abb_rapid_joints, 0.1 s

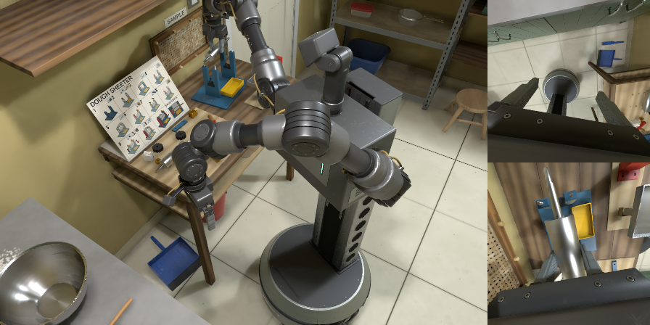R joints 20 129 -94 66 -33 57 30, -25 -853 240, 0 0 -100, -49 87 0, 43. L joints 142 -9 -136 83 -38 57 -172, 528 5 329, 0 0 -100, 0 -100 0, 110. Torso joints 689. Base. Camera 741 631 1213, -34 -59 -73, -83 55 -5
T_ROB_R: MoveAbsJ [20.3,128.5,-94.2,66.0,-32.7,57.5,29.6], vmax, fine, tool0;
T_ROB_R: g_MoveTo 42.9;
T_ROB_L: MoveAbsJ [142.3,-8.8,-135.9,83.5,-38.1,56.7,-172.3], vmax, fine, tool0;
T_ROB_L: g_MoveTo 110.0;
Set_torso [688.8];
Set_base [0.0,0.0,0.0];

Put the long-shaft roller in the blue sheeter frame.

T_ROB_R: MoveAbsJ [21.1,126.9,-96.7,61.9,-31.7,59.5,28.1], vmax, fine, tool0;
T_ROB_R: g_MoveTo 32.9;
T_ROB_L: MoveAbsJ [142.2,-8.5,-136.0,83.7,-38.1,56.6,-172.4], vmax, fine, tool0;
